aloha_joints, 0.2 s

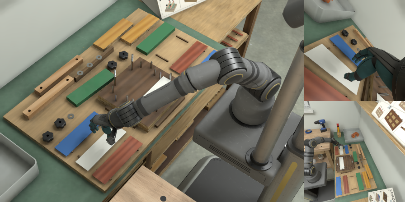R joints -75 40 -22 88 -29 39 82, 400 403 78, 0 -1 -100, 100 -2 0, 46, tips 12 10 105, 18 68 105, 4 69 105. Torso joints 495. Base. Camera -186 1043 1326, 34 -53 -78, -80 -59 6
[-1.316, 0.693, -0.385, 1.543, -0.510, 0.684, 1.425, 0.57, 0.012, 0.010, 0.105, 0.018, 0.068, 0.105, 0.004, 0.069, 0.105, 0.495, 0.000, 0.000, 0.000]

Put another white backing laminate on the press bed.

[-1.330, 0.745, -0.376, 1.501, -0.506, 0.681, 1.451, 0.57, 0.013, 0.010, 0.105, 0.018, 0.069, 0.105, 0.004, 0.069, 0.105, 0.495, 0.000, 0.000, 0.000]
